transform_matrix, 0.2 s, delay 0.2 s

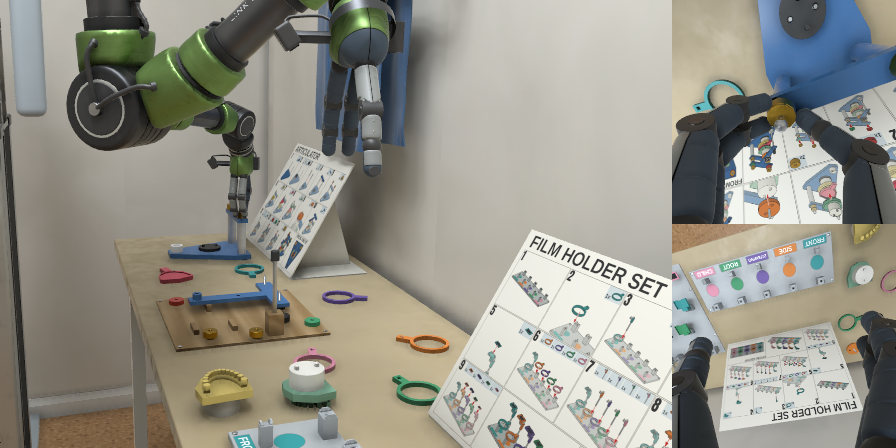R 301 -470 392, 0 1 -100, 14 99 1, 126, tips 0 -75 146, 12 74 147, -12 74 147. L 425 560 120, -1 -1 -100, 48 88 -2, 20, tips 0 19 145, 12 -19 146, -12 -18 146. Base. Camera 17 -1170 481, 35 91 -22, 94 -35 3
right matrix: -0.990 0.141 -0.004 0.301 0.141 0.990 0.006 -0.470 0.005 0.006 -1.000 0.392; gripper: 0.126; thumb: 0.000 -0.075 0.146; index: 0.012 0.074 0.147; middle: -0.012 0.074 0.147
left matrix: -0.880 0.475 -0.010 0.425 0.475 0.880 -0.012 0.560 0.003 -0.015 -1.000 0.120; gripper: 0.020; thumb: 0.000 0.019 0.145; index: 0.012 -0.019 0.146; middle: -0.012 -0.018 0.146
base: 0.000 0.000 0.000

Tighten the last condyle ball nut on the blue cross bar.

right matrix: -0.990 0.141 -0.004 0.301 0.141 0.990 0.007 -0.470 0.005 0.006 -1.000 0.392
left gripper: 0.031; thumb: 0.000 0.024 0.145; index: 0.012 -0.024 0.146; middle: -0.012 -0.024 0.146
